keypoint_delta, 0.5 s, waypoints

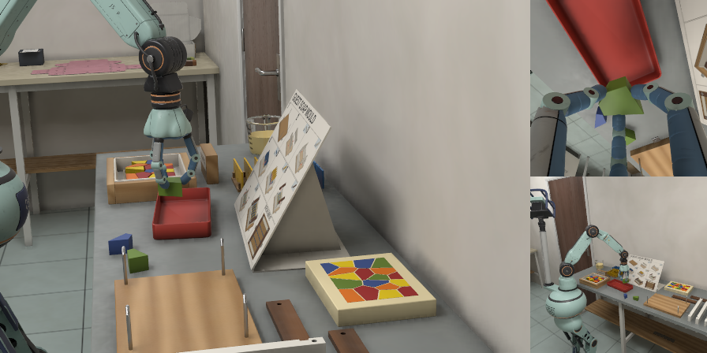R -208 465 1729, 0 100 0, 62 0 -79, 35, tips 0 -25 147, 22 13 146, -22 14 146. Base. Camera 586, -1 26 97, 100 3 0

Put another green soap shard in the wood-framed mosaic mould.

R468499576495501464506501536t500507498i491495496m509495496
